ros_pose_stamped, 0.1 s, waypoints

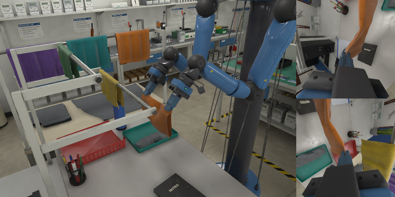R 553 -132 388, 65 -4 -76, 76 -4 65, 3. L 564 50 387, 66 -3 -75, -75 4 -66, 3. Base. Camera 1057 674 834, -48 -76 -45, -83 56 -5
right_pose: {position: {x: 0.5528, y: -0.1324, z: 0.3882}, orientation: {x: 0.682, y: 0.643, z: 0.240, w: 0.253}}
right_gripper: {position: 0.0027}
left_pose: {position: {x: 0.5640, y: 0.0503, z: 0.3873}, orientation: {x: -0.646, y: 0.678, z: -0.253, w: 0.242}}
left_gripper: {position: 0.0025}
base: {forward: 0.0000, left: 0.0000, turn_left: 0.000}

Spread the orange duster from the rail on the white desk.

right_pose: {position: {x: 0.5552, y: -0.1357, z: 0.3481}, orientation: {x: 0.688, y: 0.649, z: 0.224, w: 0.234}}
right_gripper: {position: 0.0000}
left_pose: {position: {x: 0.5670, y: 0.0474, z: 0.3474}, orientation: {x: -0.652, y: 0.683, z: -0.240, w: 0.226}}
left_gripper: {position: 0.0000}
base: {forward: -0.0004, left: -0.0005, turn_left: 0.000}
